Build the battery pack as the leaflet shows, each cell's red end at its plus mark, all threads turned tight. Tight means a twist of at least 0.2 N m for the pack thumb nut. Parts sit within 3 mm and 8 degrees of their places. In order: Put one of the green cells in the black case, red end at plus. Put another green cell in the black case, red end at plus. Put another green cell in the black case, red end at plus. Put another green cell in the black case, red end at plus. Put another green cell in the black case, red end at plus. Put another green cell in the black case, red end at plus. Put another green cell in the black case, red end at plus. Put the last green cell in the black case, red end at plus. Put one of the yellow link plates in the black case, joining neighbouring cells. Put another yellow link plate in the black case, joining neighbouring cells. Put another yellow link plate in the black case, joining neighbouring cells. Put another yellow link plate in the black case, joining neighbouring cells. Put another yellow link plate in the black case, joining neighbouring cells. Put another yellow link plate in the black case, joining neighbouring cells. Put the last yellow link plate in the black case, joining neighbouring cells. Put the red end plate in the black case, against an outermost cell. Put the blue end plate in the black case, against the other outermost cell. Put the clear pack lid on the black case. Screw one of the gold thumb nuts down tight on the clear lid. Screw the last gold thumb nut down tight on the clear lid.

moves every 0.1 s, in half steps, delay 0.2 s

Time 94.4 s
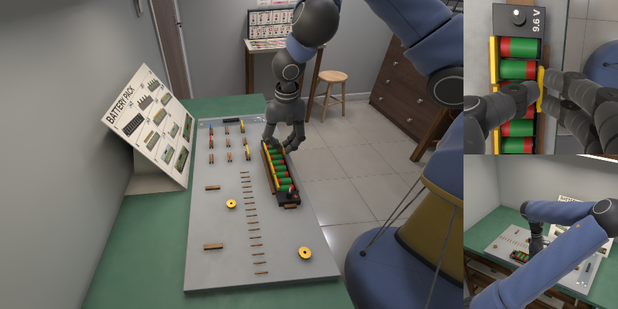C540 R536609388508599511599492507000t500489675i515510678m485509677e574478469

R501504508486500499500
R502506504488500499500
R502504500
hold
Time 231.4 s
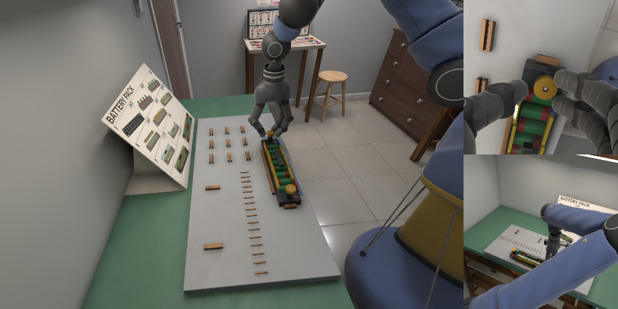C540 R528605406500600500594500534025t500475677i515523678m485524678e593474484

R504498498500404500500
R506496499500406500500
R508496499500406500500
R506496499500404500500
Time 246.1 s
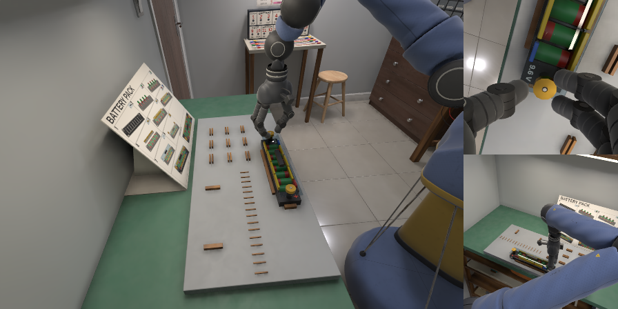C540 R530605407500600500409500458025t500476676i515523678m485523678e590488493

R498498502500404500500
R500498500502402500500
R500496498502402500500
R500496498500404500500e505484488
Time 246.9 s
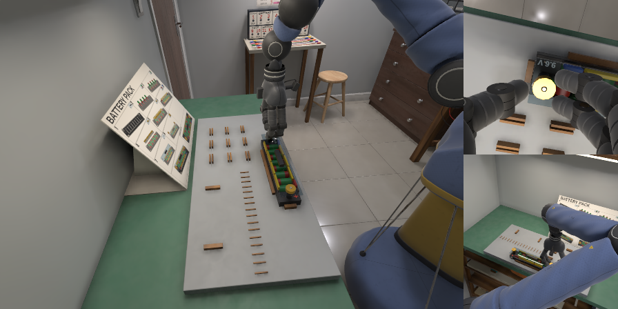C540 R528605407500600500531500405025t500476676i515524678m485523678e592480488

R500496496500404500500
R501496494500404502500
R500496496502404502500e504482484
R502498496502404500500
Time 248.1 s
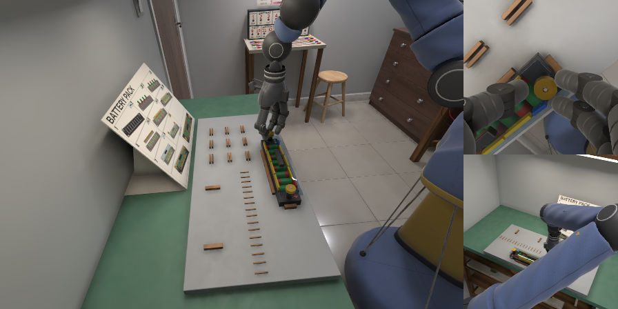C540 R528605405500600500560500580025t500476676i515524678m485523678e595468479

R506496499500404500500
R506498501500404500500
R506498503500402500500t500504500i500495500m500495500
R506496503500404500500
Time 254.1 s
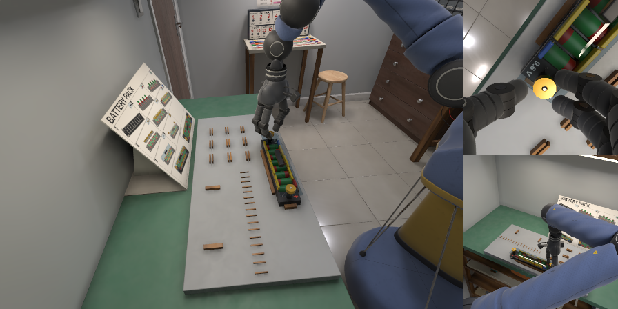C540 R529605407500600500435500424026t500475677i515524678m485524678e591484491

R498496500500406500500
R500496500502406500500
R500498498502406500500
R498496498500406500500
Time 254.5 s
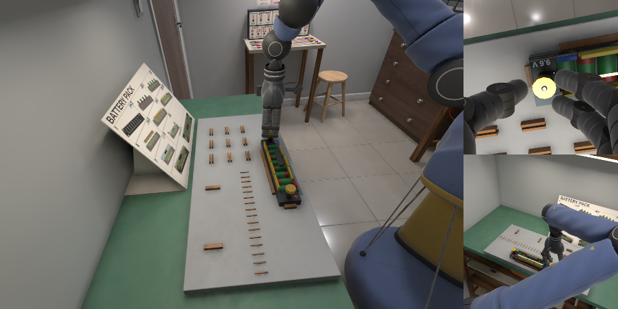C540 R528605407501600500501500400026t500475677i515524678m485524678e592480488

R498498498500406500500
R500496496500404502500
R501496494500402502500e505482486
R502496496500402500500
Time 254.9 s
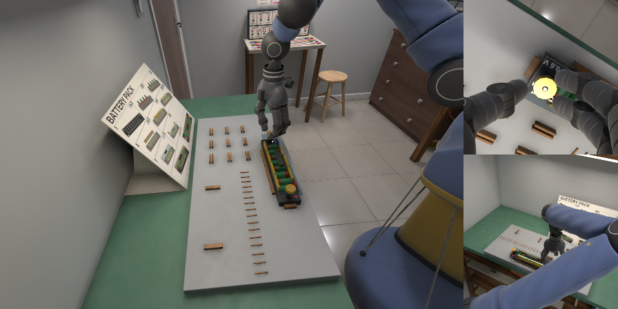C540 R528606407501600500559500419026t500475677i515524678m485524678e592477486

R502498496500402500500
R502498496500400500500
R502496496502400500500
R505496494502402500500
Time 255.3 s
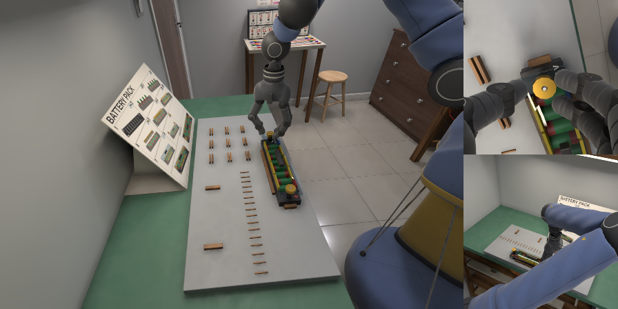C540 R528606406500600500598500481026t500475677i515524678m485524678e594473483

R505496494500402500500e506484484
R506496497500402500500
R506498499500400500500
R506498499500400500500
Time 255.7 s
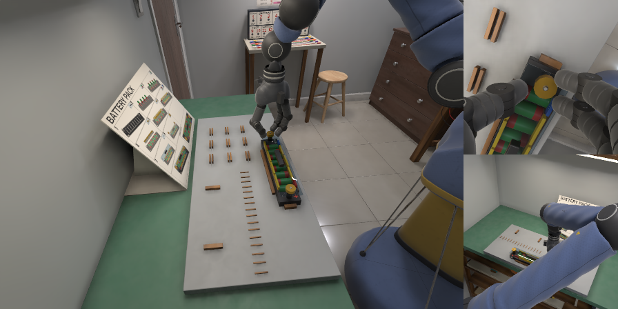C540 R528605405500600500585499552026t500475677i515524678m485524678e595468479

R506496499500402500500
R506496499500402500500e507484487
R506496501500402500500
R506496501500402500500
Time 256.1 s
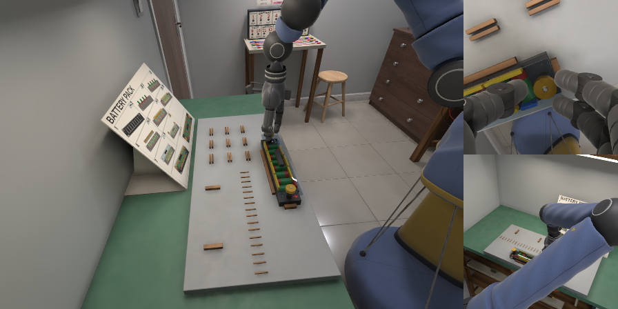C540 R529605405500600500528500596026t500475677i515524678m485524678e597465475

R506496501500404500500
R506498503500406500500
R504498502500434500500
R502496500500472500500
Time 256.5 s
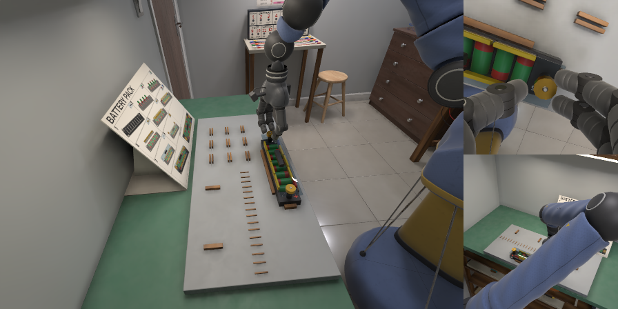C540 R530606406500600500449500586026t500475677i515524678m485524678e599460471

R502496500500494500500
hold
Rt500502500i500498500m500499500
Rt500505500i500495500m500495500
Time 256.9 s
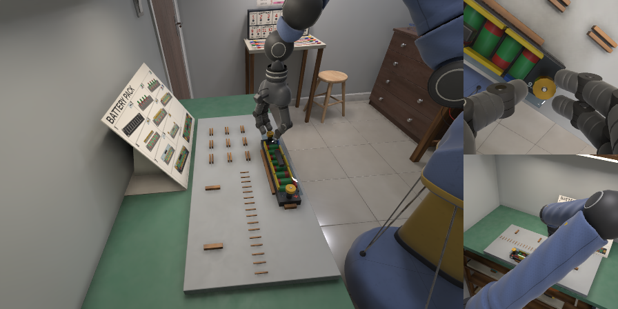C540 R530605406500600500438500579026t500475677i515524678m485524678e600460471

Rt500505500e493514513
Rt500505500i500495500m500495500
Rt500505500i500500499m500495500
Rt500505500i500501500m500495500
Rt500502499i500498499m500499499
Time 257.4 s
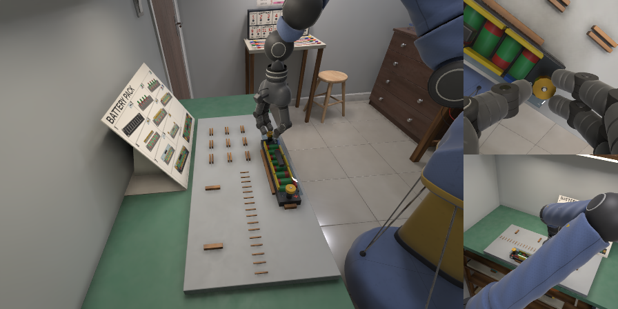C540 R529605406500600500438500579017t500480677i515520678m485519678e599461473

Rt500511495i500489497m500491496
R504498500t500515493i500485495m500487495e493510507
R502498500500522500500e487528527
R502498498500550500500t500510496i500491497m500492497
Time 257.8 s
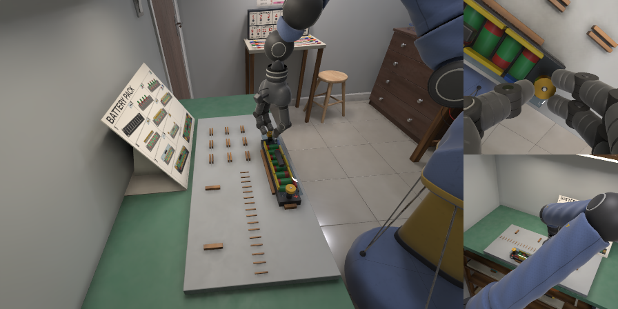C540 R530605406500600500438500579013t500483676i515519678m485518678e599461472

R502502496500566500500t500503499i500494498m500496498
R502502496500576500500i500494498m500495498
R500502496500586500500t500504499
R500502498500594500500t500504498i500493497m500494497
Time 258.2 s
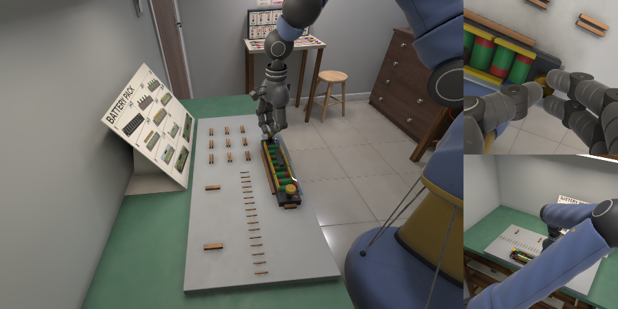C540 R529605406500600500464500593001t500491673i515515677m485513677e598465476

R498502498500596500500t500505498i500492497m500493497
R498502498500598502500t500506497
R498502498500598502500
R500502500500598500500t500507497i500490497m500491497
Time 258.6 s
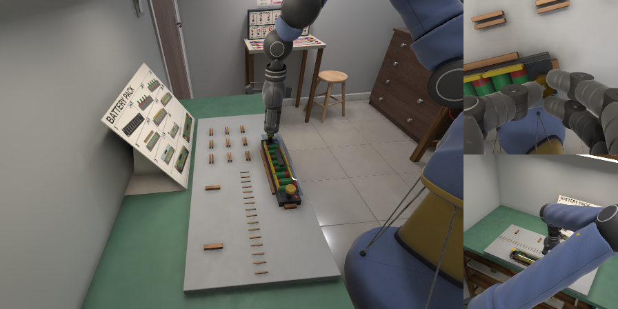C540 R529605406501600500530500595001t500491673i515515677m485514676e596469479

R500502500498598500500e488522515
R500502502500598502500t500509496i500489496m500490496
R500502502500596502500
R500502502500596500500t500510495i500488495m500490495
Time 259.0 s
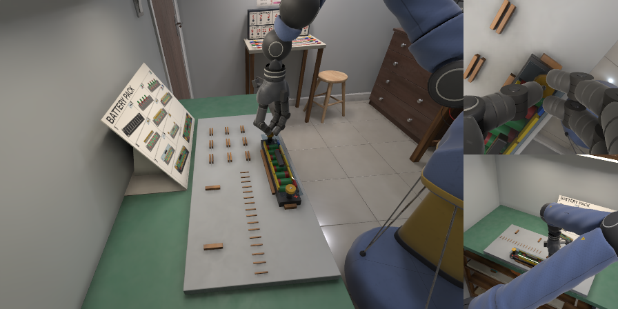C540 R528605406500600500590500543001t500491673i515515677m485513677e594473483

R500502504498598500500
R500502504500598502500t500512494i500487495m500489495
R502502504500598502500
R502502504500598500500t500513493i500486494m500487494e492522515
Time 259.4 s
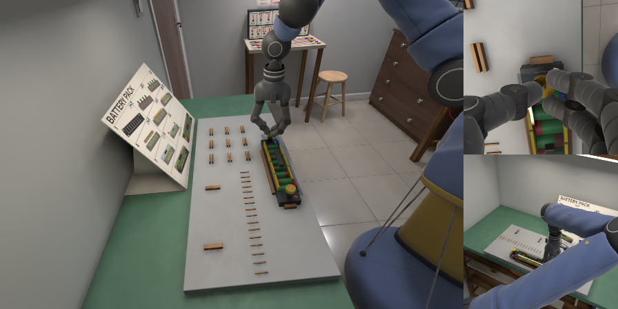C540 R528605406501600500598499482001t500491673i515515677m485513676e592477486

R504502504500594500500e495516510
R504502504500592500500t500514493i500485494m500486494e500502502
R504502504500592502500t500515492i500485493
R506502505500594502500
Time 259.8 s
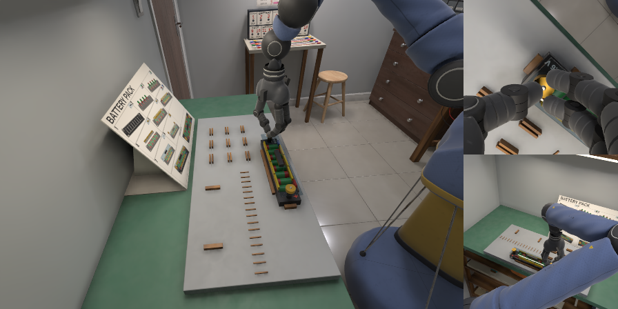C540 R528605407500600500563500422001t500491673i515515677m485513676e592480488

R506502505500596500500t500516491i500483493m500484493e495520514
R508502503500598500500
R508502503500598500500t500517490i500482492m500483492
R508502503500598500500
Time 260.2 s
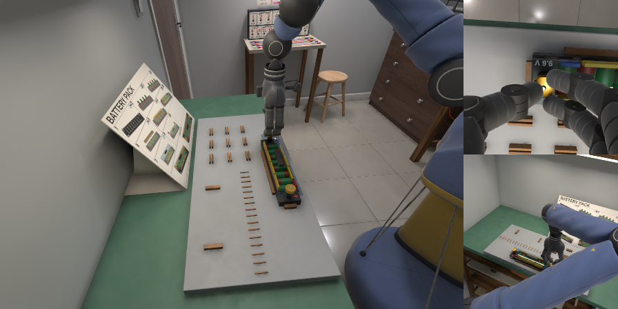C540 R528605407500600500489500401001t500491673i515515677m485513677e592483491

R508502501500598500500
R508502501500592500500e491516507
R508502501500574500500e494512503
R506502501502552500500
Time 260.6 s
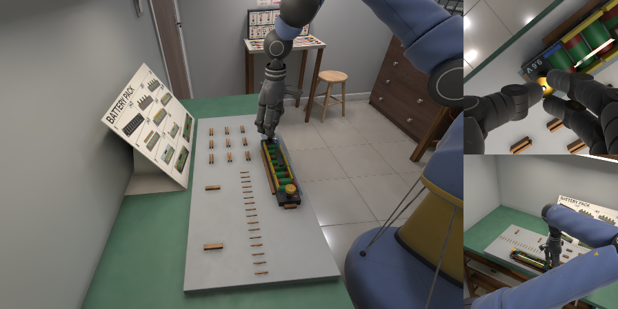C540 R529605407500600499427499432001t500491673i515515677m485514677e591486493

R504502502500528498500
R504502504500512498500
R504502504
hold
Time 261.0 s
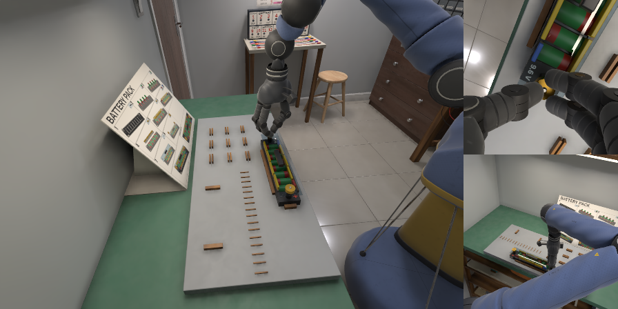C540 R529605407500600499410500457001t500491672i515513677m485516677e590487493

R504502504502510500500
R504502502502536500500
R504502502500552500500
R504502504500538500500
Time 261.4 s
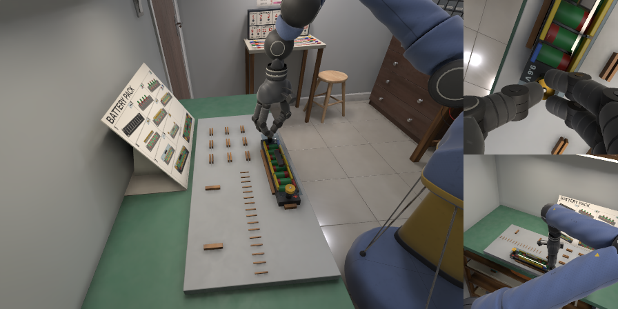C540 R529605406500600500408500462001t500492672i515512677m485517677e590487493

hold
hold
Rt500517491m500479491
Rt500512494i500490495m500482493
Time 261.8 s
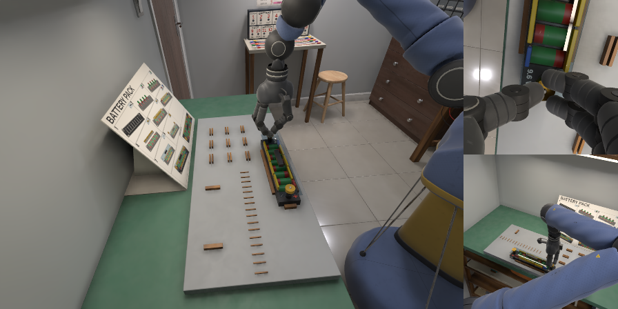C540 R530605406500600499402500482000t500492672i515510676m485517677e589489494

Rt500499500i500501499m500493497
Rt500486504i500511501m500504500
Rt500483505i500514502m500507501
Rt500480506i500516503m500508502
Ri500517504
Rt500497500i500518504m500505501
Ri500519504
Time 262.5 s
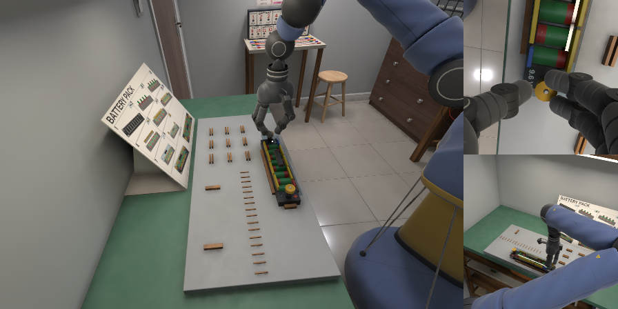C540 R530605406500600499402500482018t500477676i515514675m485522678e590489494

R497500508502474500500t500502499i500521505m500501500
R495498508502436500500i500522506m500498500
R500496502502414500500i500502501m500497499
R502494500502406502500i500492499
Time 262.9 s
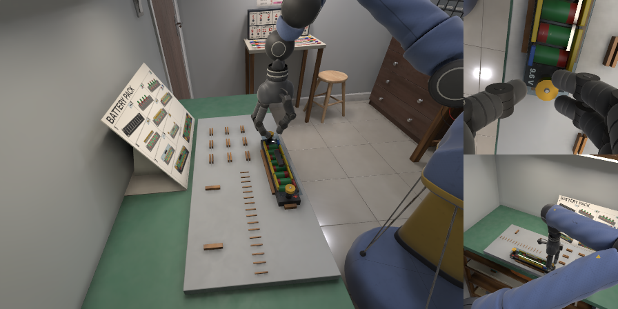C540 R530605407500600500403500475030t500474676i515527678m485527679e590489494

R502496500502404502500i500489498
R500498500500404500500e505484490
R498498500500404500500
R498496500500432500500
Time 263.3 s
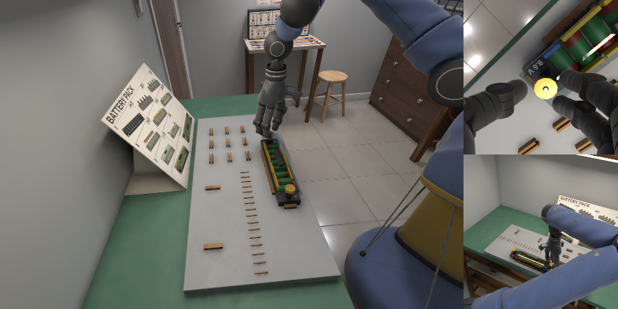C540 R529605408500600500441500419028t500474676i515527679m485524678e591486492

R502496500500470500500
R502498500
hold
Rt500501500i500498500m500499500
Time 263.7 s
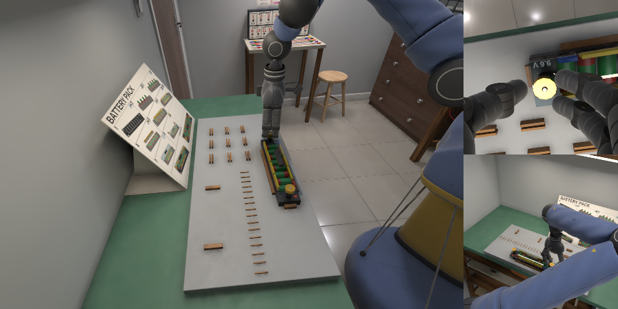C540 R529605408500600500486500401027t500474676i515524678m485524678e592482490

Rt500504500i500495500m500496500
Ri500495500
R502496500500518500500t500504500i500495500m500496500
R502496500500540500500t500504500i500500499m500496500
R504498500500550500500t500504500i500500499m500496500
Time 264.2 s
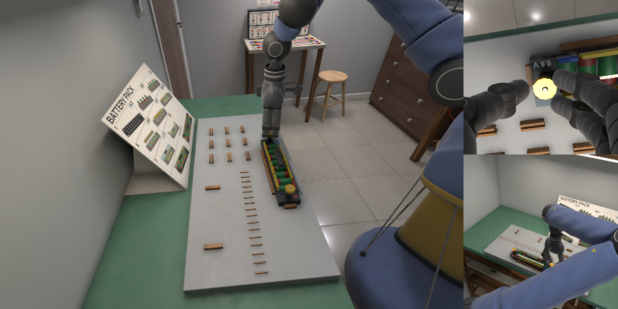C540 R528605408500600500486500401021t500477676i515521678m485521678e592482490

R504498498500548500500t500504500m500495500
R504498498500532500500t500504500m500495500
R502496498500514502500t500504500m500501500
Rt500506498i500495499m500496498
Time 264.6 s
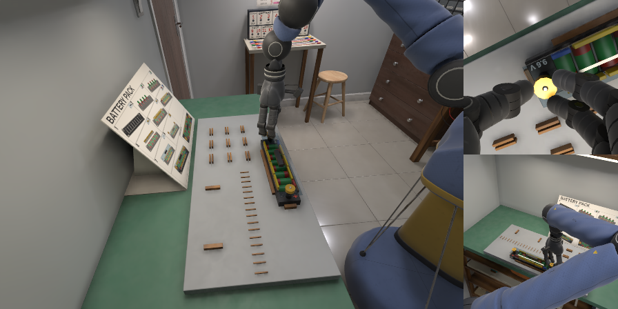C540 R529605408501600500452500412014t500482676i515521678m485517678e591485492

R504498500t500514493i500488496m500488495
Rt500511494i500491497m500490496
R502498498500514500500t500507497i500494498m500495498
R504500498500536498500t500498501i500499500m500499500
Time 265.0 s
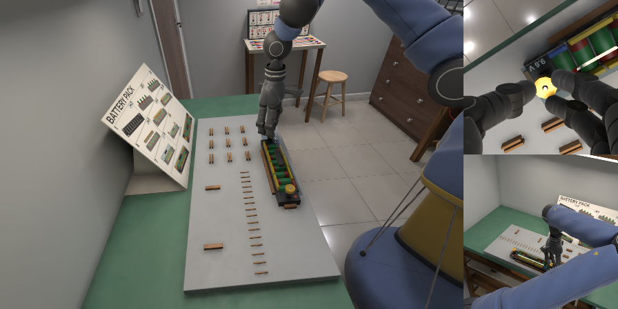C540 R529605408500600500449500414009t500485676i515519677m485515677e591485492

R506502501500548500500t500497502m500499500
R506502501500550500500i500499500m500498500
R506502501500536500500t500499501
Ri500497499m500496499
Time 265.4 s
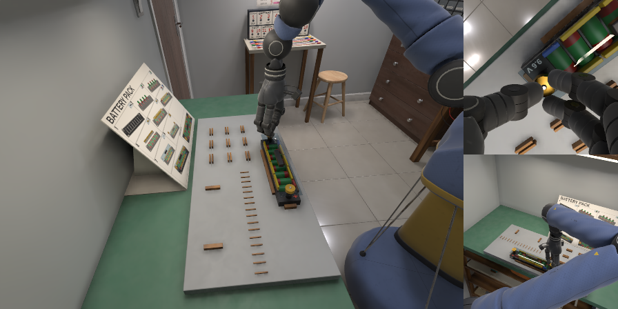C540 R529605407500600500432500427001t500491672i515516677m485513677e591486493

R504504500502504500500t500501500m500495498
hold
R504504502500502500500t500502500i500496499m500494498
R504504502500516500500
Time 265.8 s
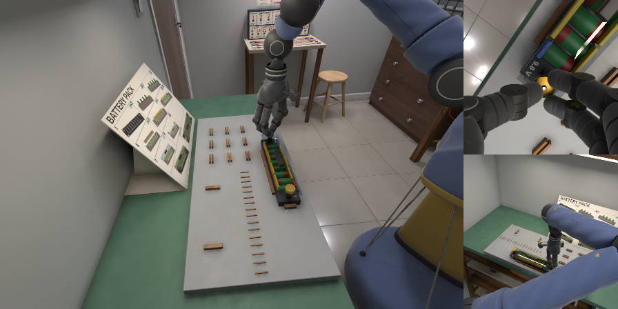C540 R529605407500600500421500438002t500491673i515516677m485514677e590487493

R504504500500536500500t500503499i500495498m500492497
R504504500500534500500
Rt500505498i500494498m500492497
hold
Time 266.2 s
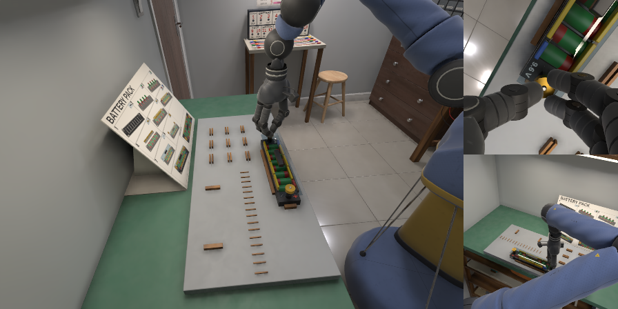C540 R529605407500600500414500448001t500491673i515516677m485514677e590487493

Rt500506498i500492498m500492497
R504504500500502500500
R504504500500518500500t500507497i500491497m500491496e496502498
R504504500500536500500t500508496m500490496
R504504498502532500500
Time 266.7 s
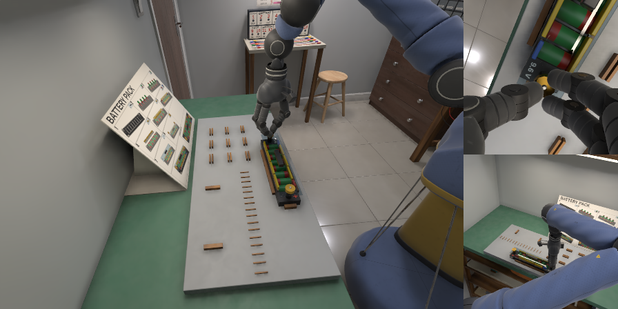C540 R529605407500600499411499454000t500491673i515516677m485512677e590488494

R504504498502516500500t500509496i500490496m500490496
Rt500510495m500489495
Rt500511495i500489496
Rm500488495
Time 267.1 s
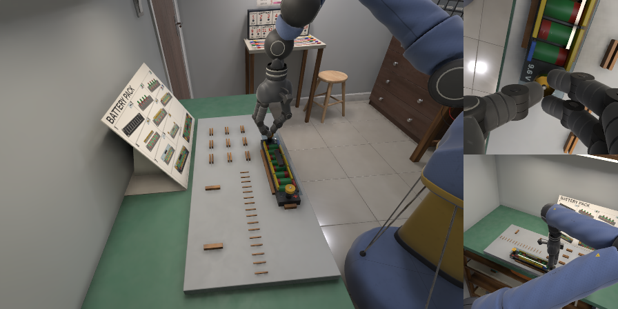C540 R529605407500600500404500472000t500491673i515516677m485512677e590487493

R504502500t500507496i500491496m500492496
Rt500495501i500500499m500502499
R504500500t500484503i500508501m500512501
R504498500t500481504i500511502m500514502
R504494500t500479504i500512502m500513502
R504488498t500491502i500506501m500506501
R502474498t500498500i500502500
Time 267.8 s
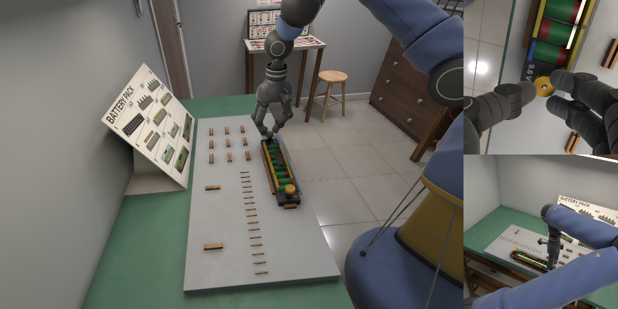C540 R529605407500600500404500472018t500480675i515521677m485520677e590487493

R502458498t500499500i500502500m500503500e521474492
R504438498t500492500i500509500m500510500e534458485
R504418498e538456486
R502408498e537458488
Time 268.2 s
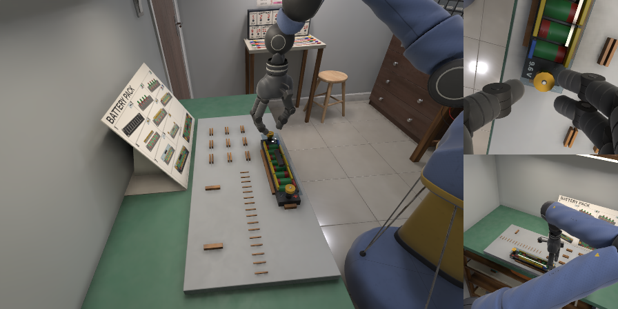C540 R529599407500600500404500472034t500471677i515528678m485527678e595481491

R502408500e535460487
R502422500e529468487
R502442498e519478490
R502468498500500498500e509488493
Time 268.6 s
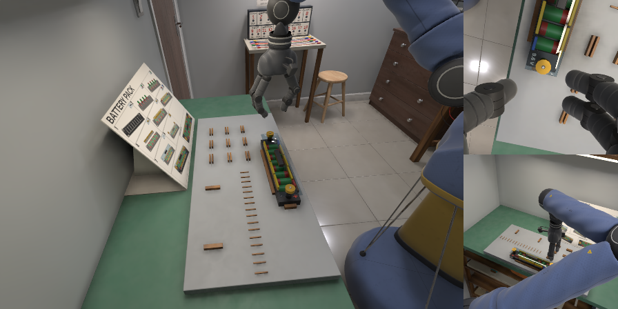C540 R530582407499600500404500472049t500463677i515535678m485535678e601474489

R502486500
hold
hold
hold
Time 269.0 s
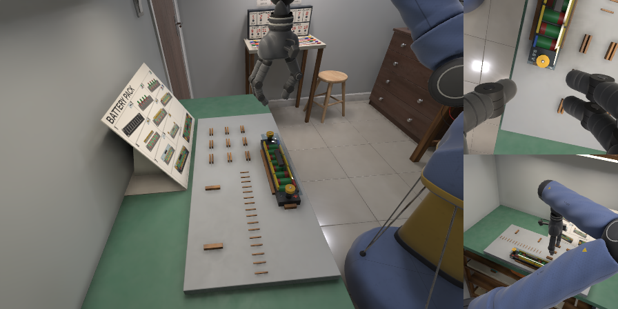C540 R529574407500600500404500472050t500463677i515536678m485536678e605470487

hold
hold
R504496498
hold
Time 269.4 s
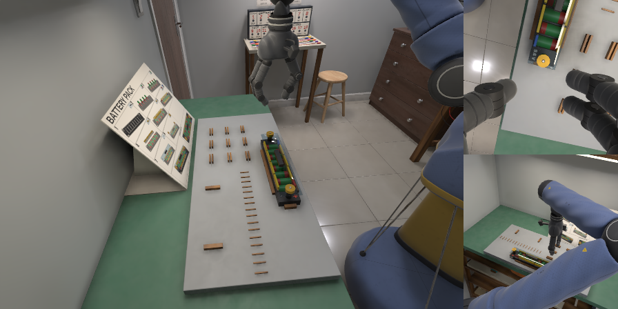C540 R529574407500600500404500472050t500463677i515536678m485536678e605470487

hold
hold
hold
hold
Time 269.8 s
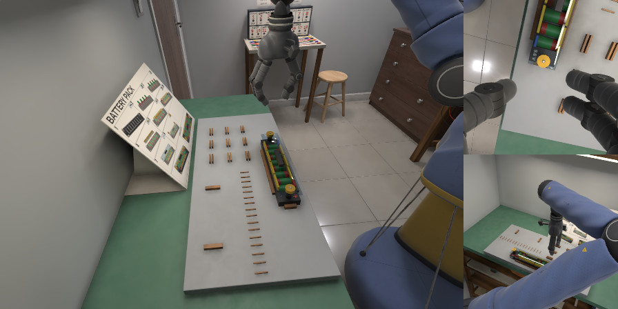C540 R530574407500600500404500472050t500463677i515536678m485536678e605470487

done
